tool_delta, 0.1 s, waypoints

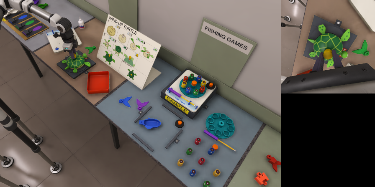R -414 949 989, -1 100 0, 10 0 99, 27. Base. Camera 1036, 1 81 59, 100 -1 0

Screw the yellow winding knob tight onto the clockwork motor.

R500500500499500499506 B500500500
